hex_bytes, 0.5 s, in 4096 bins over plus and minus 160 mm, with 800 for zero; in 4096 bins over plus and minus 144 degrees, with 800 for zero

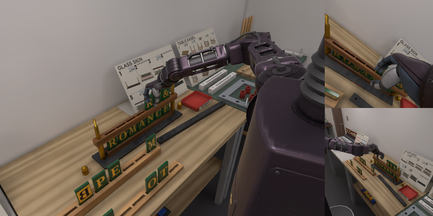R -50 510 764, -8 100 -4, -71 -3 71, 28, tips 12 19 105, 20 59 105, 5 60 105, -8 33 56, -18 33 50. Base. Camera 729, -1 58 82, 100 1 0

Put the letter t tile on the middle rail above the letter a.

B0F3419CA80D7D67EFA72800800800800800800800800800800800800800800800800800800
